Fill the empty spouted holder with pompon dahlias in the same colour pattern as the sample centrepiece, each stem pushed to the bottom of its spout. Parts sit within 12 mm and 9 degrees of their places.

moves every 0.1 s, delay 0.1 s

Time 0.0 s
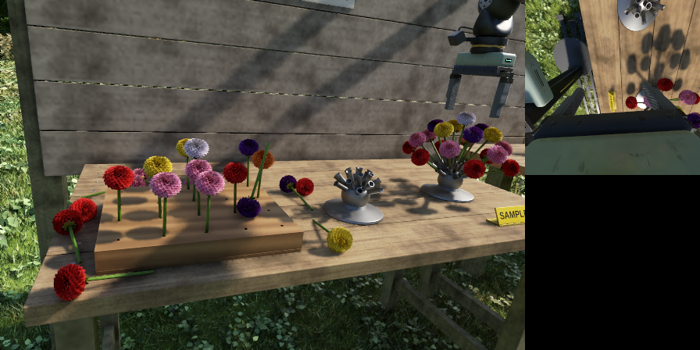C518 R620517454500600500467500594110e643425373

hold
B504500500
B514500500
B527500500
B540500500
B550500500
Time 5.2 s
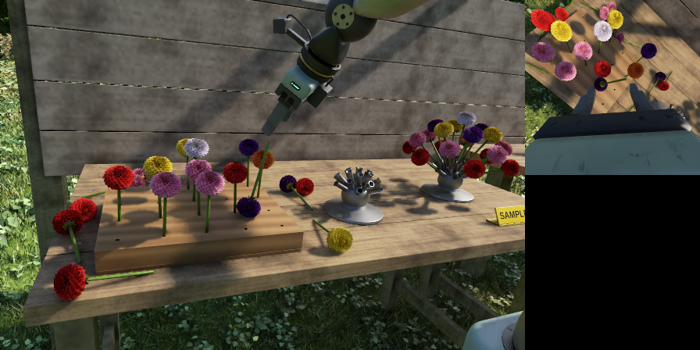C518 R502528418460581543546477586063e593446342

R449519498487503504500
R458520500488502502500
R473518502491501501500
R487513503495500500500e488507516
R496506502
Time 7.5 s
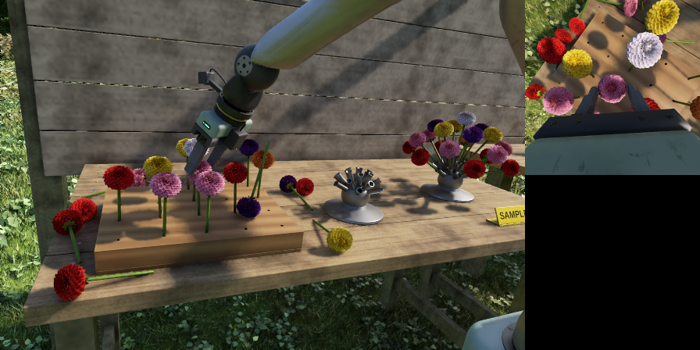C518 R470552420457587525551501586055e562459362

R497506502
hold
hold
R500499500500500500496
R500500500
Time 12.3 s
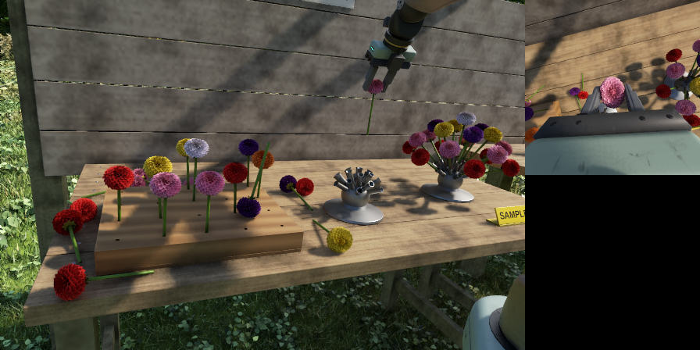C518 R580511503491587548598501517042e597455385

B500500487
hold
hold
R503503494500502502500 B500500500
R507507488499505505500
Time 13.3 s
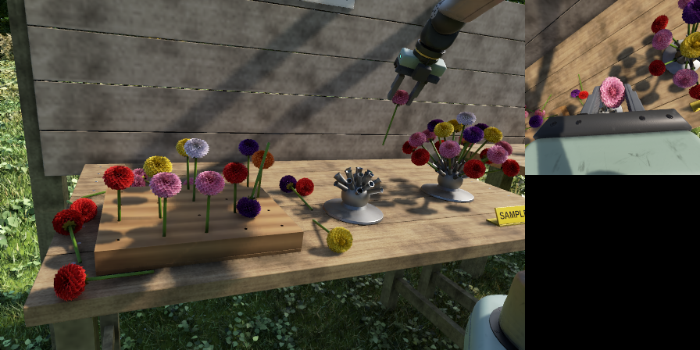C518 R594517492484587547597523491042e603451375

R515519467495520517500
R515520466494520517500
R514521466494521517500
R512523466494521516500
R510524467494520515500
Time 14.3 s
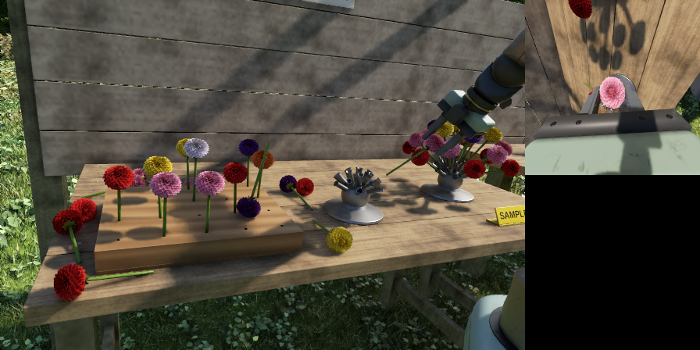C518 R605540459470583547542556429042e605446355

hold
R500500500
hold
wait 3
R499500501
hold
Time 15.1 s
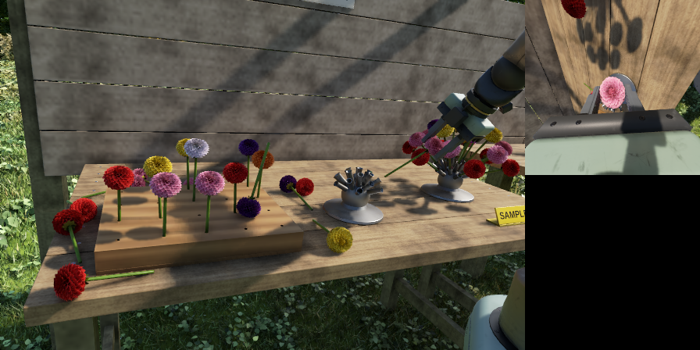C518 R605541459469583548539556427042e605446355

hold
hold
R499503501
R497505503499500501500
R497505503
R498503502
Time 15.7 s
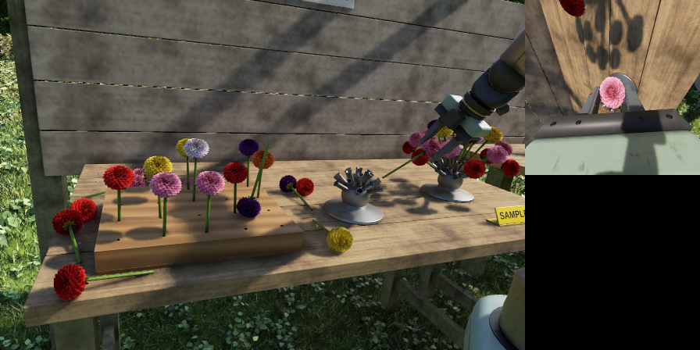C518 R604543460469583547538556427042e606447357

R496504501
R494507501
R492508502
R490509502
R488511502
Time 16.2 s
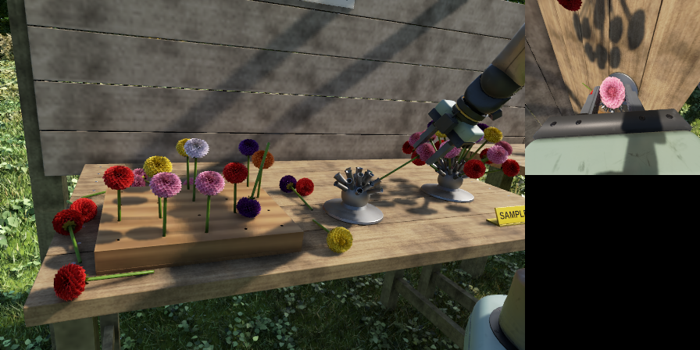C518 R600546461469583547538556427042e605447359

R488512502
R491509502
R495504501
R497501500500499500500
hold
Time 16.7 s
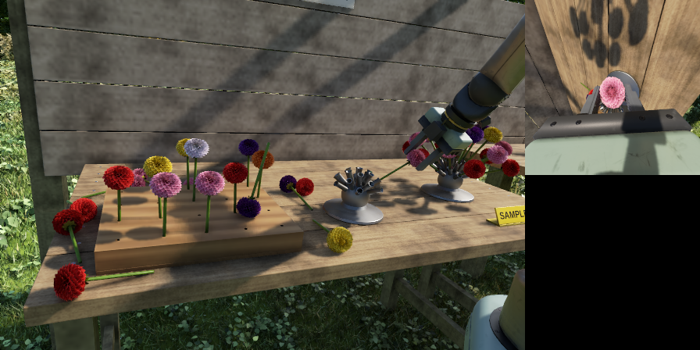C518 R596550461469583547538556427042e605447362

hold
R500500500500500500500
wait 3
R499500500500500500521
hold
hold
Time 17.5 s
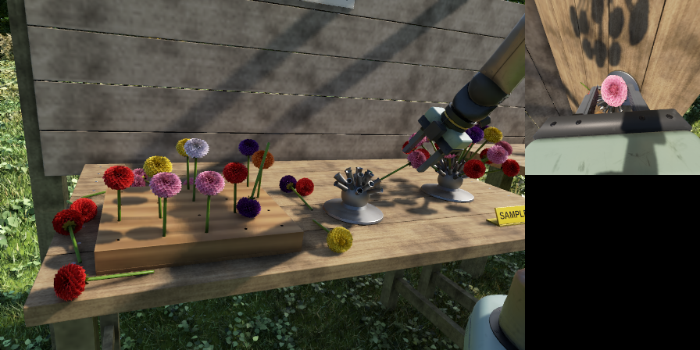C518 R596550461469583547539556427063e605447362

hold
hold
hold
hold
hold
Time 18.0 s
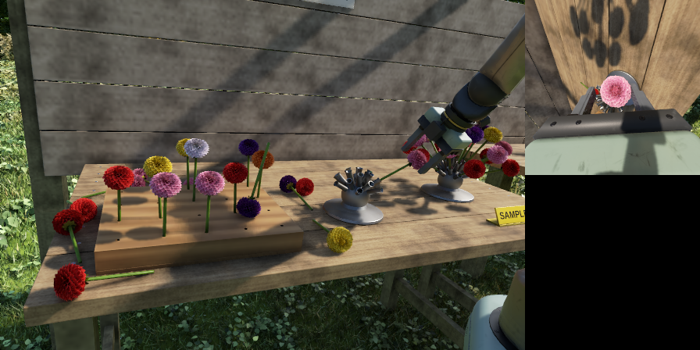C518 R596550461469583547539556427063e605447362

R500499499
R502493496
R504486492
R505481488
R503479485500499500500
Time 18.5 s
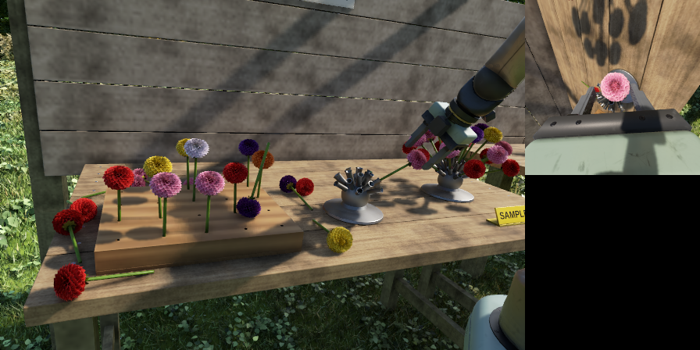C518 R597546459469583547539556427063e605447358

R489482481499493501500
R471486477499485501500
R458488473499479501500
R452487471500476501500
R449488471501474501500
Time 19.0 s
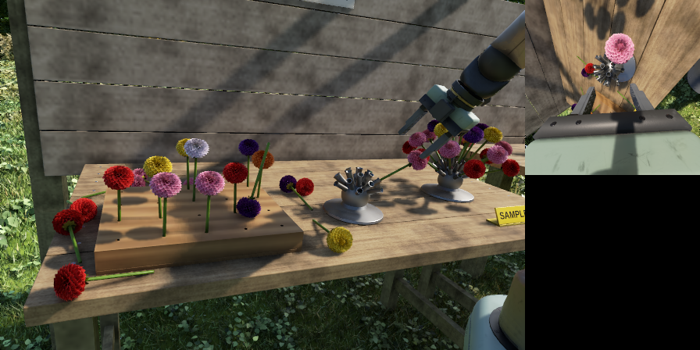C518 R584537446457583537555556438063e604446346

R448489470501474501500
R449490471501474501500
R449491472502474500500
R449492473503474500500
R450492473504474500500
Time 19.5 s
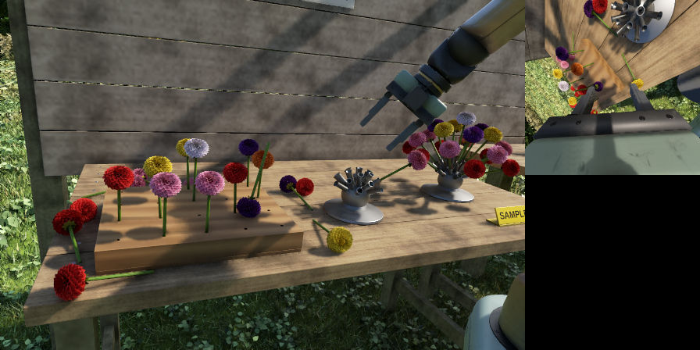C518 R556531429444582515577558474063e603446340

R450494474504474500500
R450495474505474500500
R451497475506475499500
R451498475507475499500
R451499476507474498500
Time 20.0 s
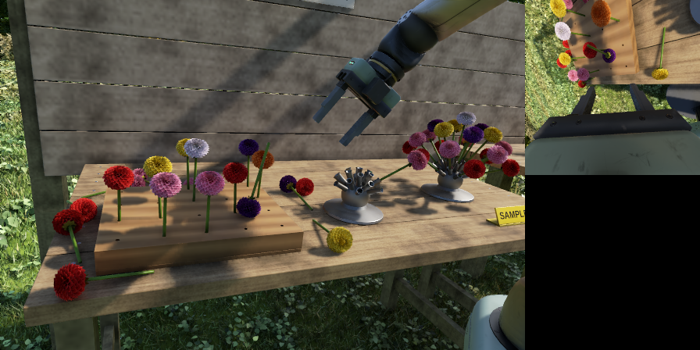C518 R529528414443582495580557520063e602446343

R452500476507475498500
R452502476508475498500
R453504477509475498500
R453506477509475497500
R453507477510476496500
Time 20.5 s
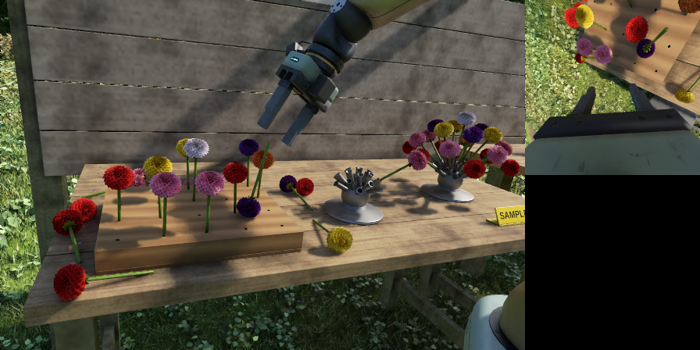C518 R502529400453587482561546564063e594447354

R454508478510476496500e475509528
R455510478510476496500
R455512479511477495500
R454514477511477495500
R455516478511477494500
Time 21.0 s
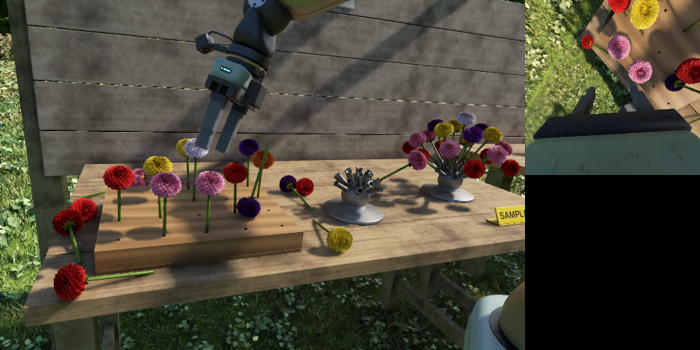C518 R477535387471594482527526593063e578452368

R456518478511477493500
R456520478511478493500
R457522479510479493500
R458524479510479492500
R459526478511479491500
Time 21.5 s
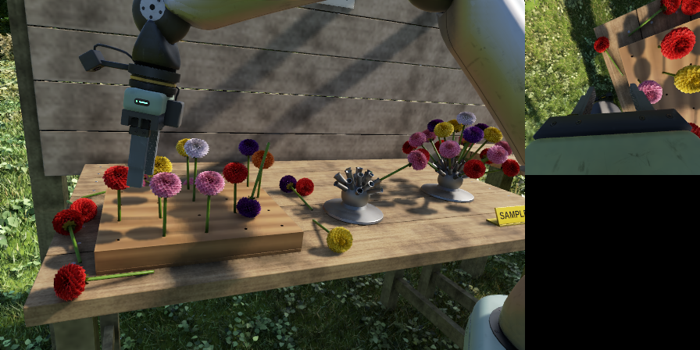C518 R453546375490599493487505599063e550467372

R460528478511480491500
R461529480510480491500
R467529483508482492500
R474527486507485493500
R484520492506490495500
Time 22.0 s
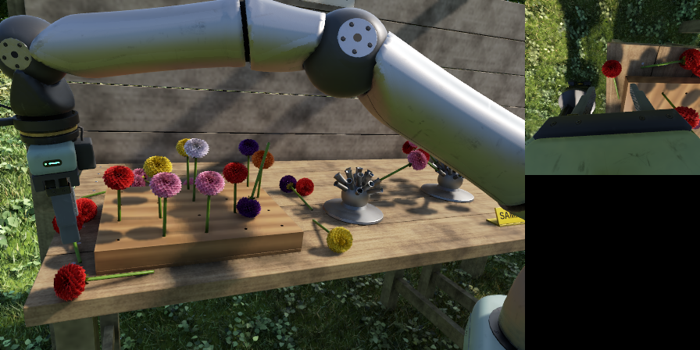C518 R433562363506599511451493587063e521495361

R492515496504494496500
R498507500
hold
hold
hold
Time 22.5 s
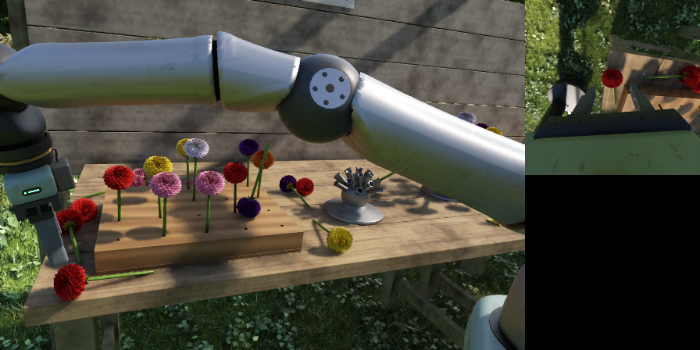C518 R430567362510598517444492582063e514508354

R500507501
R501515502500499500496
R503523504
R504526504500500500496
R504526504
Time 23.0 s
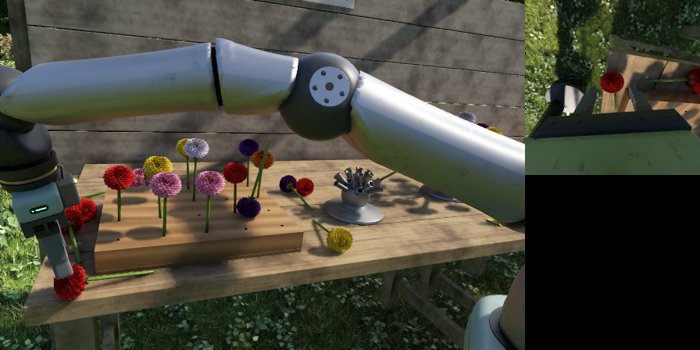C518 R430575363510598517443492582055e514508356

R503524504
R502519503
R501514502
hold
R500501501
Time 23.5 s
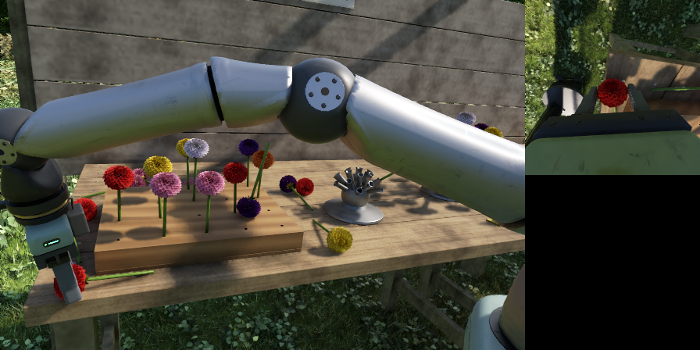C518 R431585365510598517444492582055e514509358

R500500500500500500496
hold
R500501500500500500496
hold
hold
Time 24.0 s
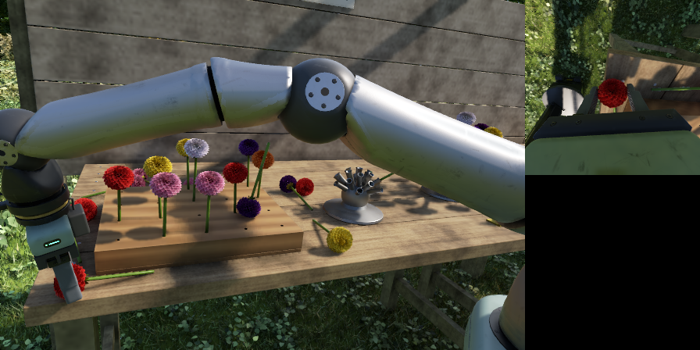C518 R431585365510598517444492582051e514509358

R500499500500500500496
R500497500
R500490500500500500496
R500484500
R500479500500500500496
R500479500
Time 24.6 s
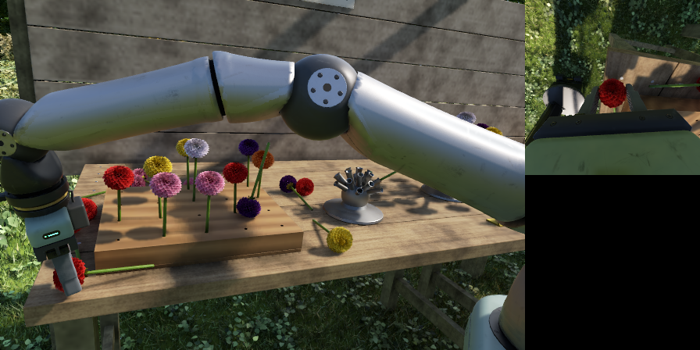C518 R432582365510598517444492582048e515508358

R500482499500500500496
R500487499
R500493500500500500496
hold
R500500500500500500506
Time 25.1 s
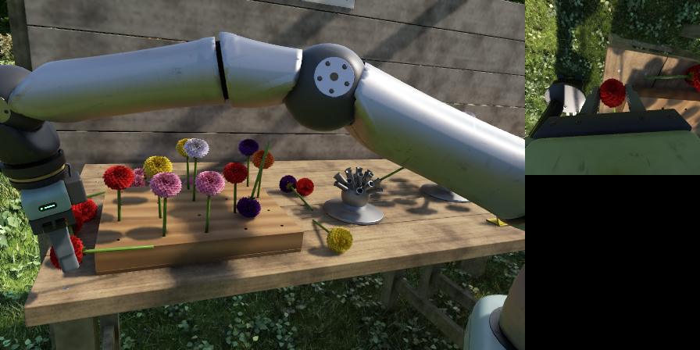C518 R432573365510598517444491582044e516505357

hold
R501499501500500500506
R504493503
R509484505500501501500
R518472510499504502506
R525463515499507502500
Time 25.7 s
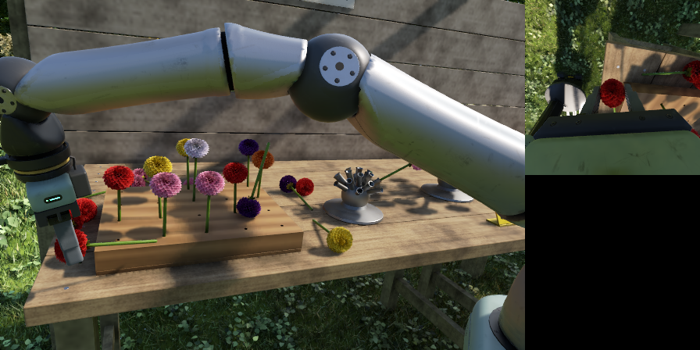C518 R433569366509598517444491582043e518501359

R531459519499510502500
R534459521499513503500
R537460525499515504500e539459514
R537464526499516504500e540463512
R538467528499517504500e540467508
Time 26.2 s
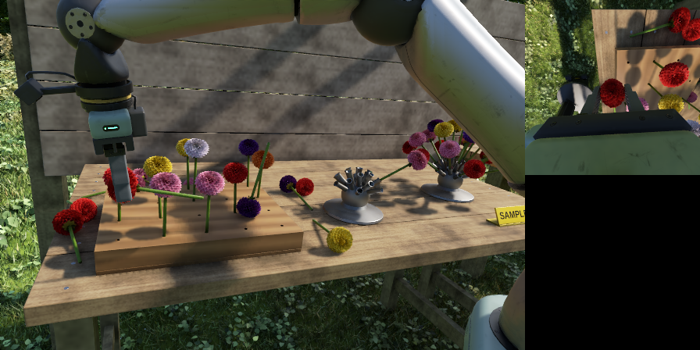C518 R450548377506599513463490592042e536477366

R538469530499519505500
R538472532498520505500
R538474533498521505500
R537476534498522506500
R537478535498522506500
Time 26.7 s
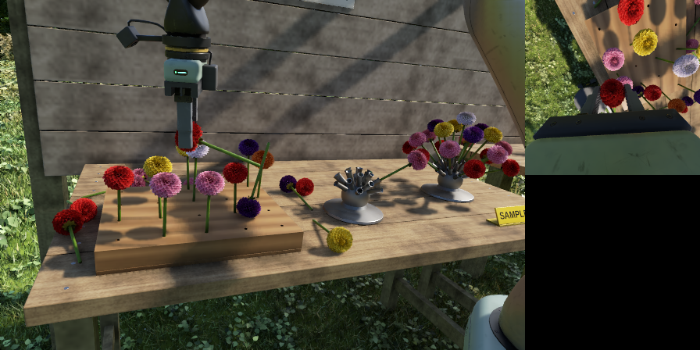C518 R471531394500600509500491600042e558461369

R536481537498522506500
R535483538498523505500
R535485539497523505500
R535487540497523506500
R535489542498523505500
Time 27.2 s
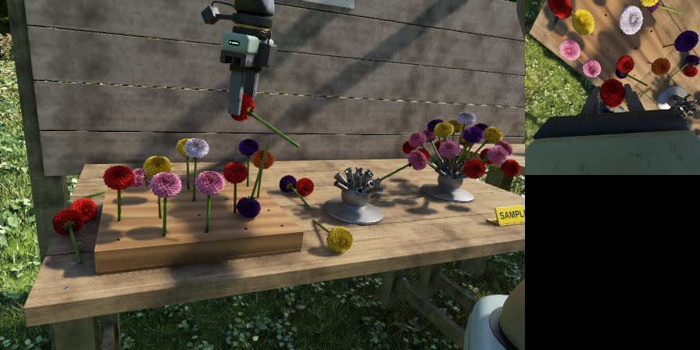C518 R491521415492600506543498590042e574454368

R534492542498522505500
R534495544498522505500
R535497544498522504500
R535500545498521504500
R535502546498520504500
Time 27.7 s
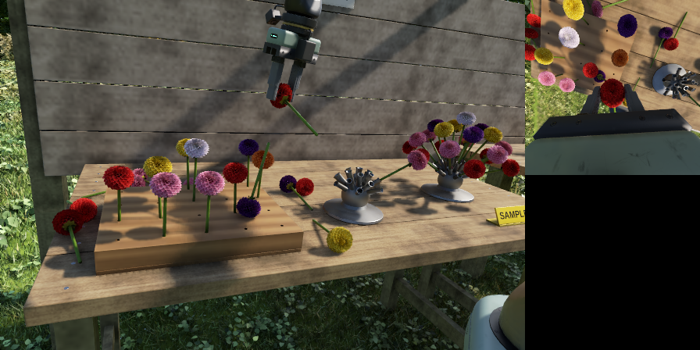C518 R510517440485599506577508563042e581452371

R535505546498519503500
R535508546498519502500
R535511545499518502500
R536514545499516502500
R536517544500515501500
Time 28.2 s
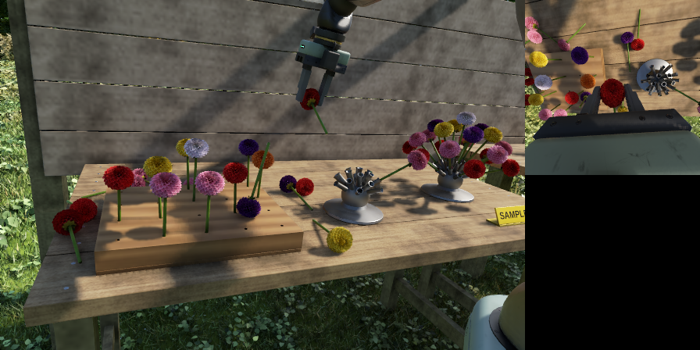C518 R529520466482598509594514530042e583456382

R536519544500514501500
R536521542500512501500
R537524541500512500500
R537526539501511499500
R537528537501509499500
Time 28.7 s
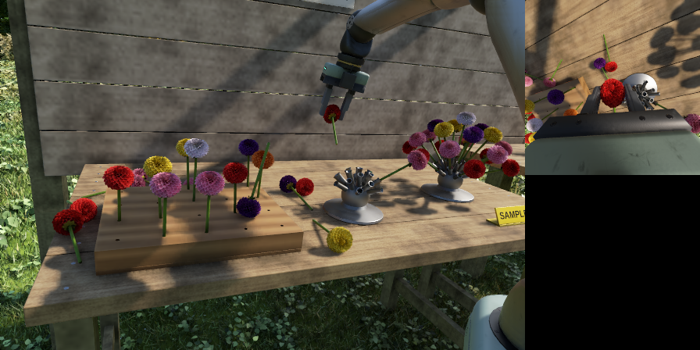C518 R549531490483598512599516505042e584464397

R537530536501508500500
R537531534501507500500e513522528
R533530528501505499500
R528527521501503499500
R518520512
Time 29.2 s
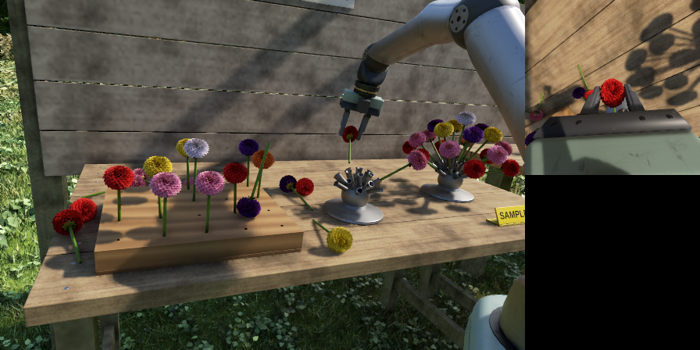C518 R568548509486598515598515491042e589476412

R510513505
R504506501
hold
hold
hold
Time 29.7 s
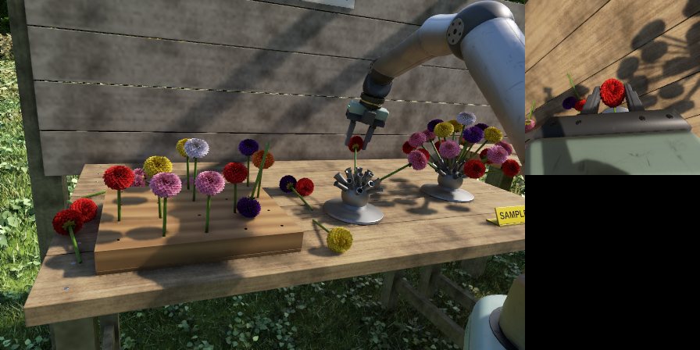C518 R574554513487598516598515490042e591479415

R499501497
R499502494
R498503492
R498504492
R498506490
R497506488
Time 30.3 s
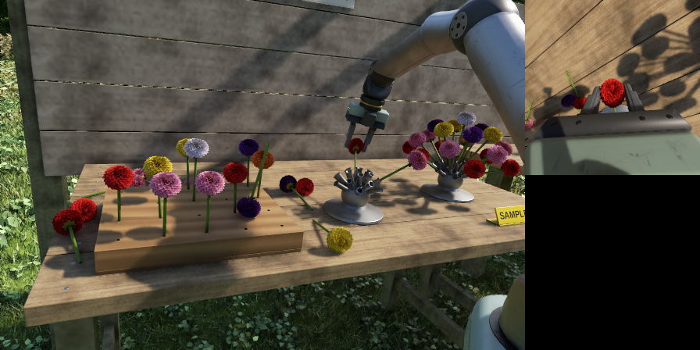C518 R573556510487598516598515490042e591476413

R497507486
R497508486
R498506489
R499503493
R499501498
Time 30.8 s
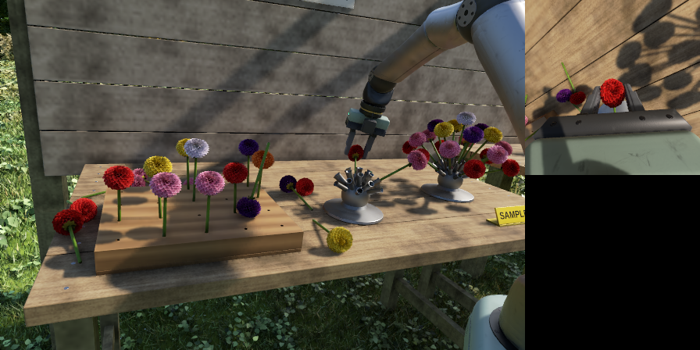C518 R572560503487598516598515490042e590472409

hold
hold
hold
R500500500500500500521
hold
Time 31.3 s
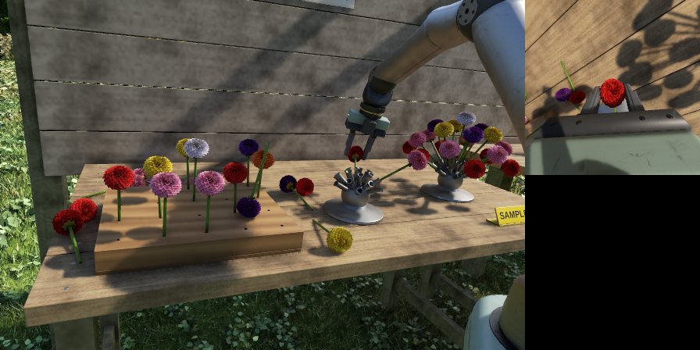C518 R572560502487598516598515490042e590472408

hold
hold
hold
hold
R500499500
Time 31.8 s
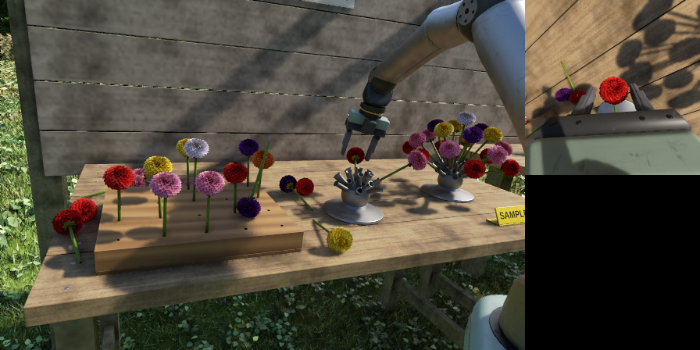C518 R572560502487598516598515490063e590472408

R501498499
R501493499
R502487498
R502481496
R502476494
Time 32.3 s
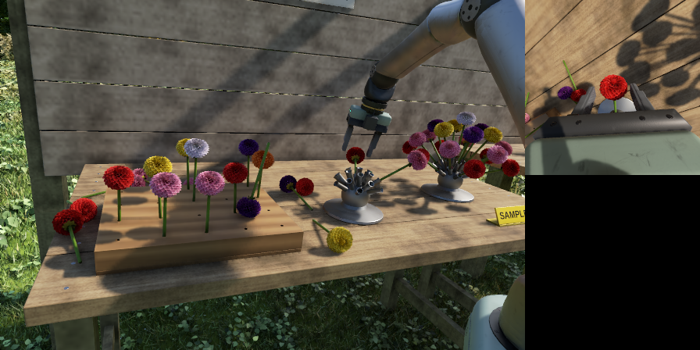C518 R572556501487598516598515490063e590471407

R496477487500499500500
R487485476501497499500
R477489466503493498500
R471489459505490497500
R468488456505488496500
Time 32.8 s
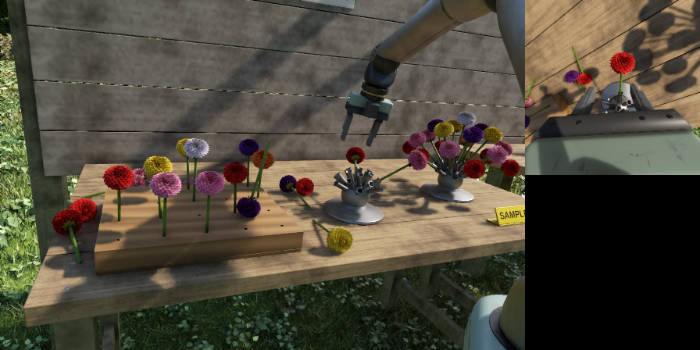C518 R566546489488597518599513498063e590462396

R466488456505487496500
R465488457505486496500
R464488457505485496500
R463489458505485497500
R462489458504484497500
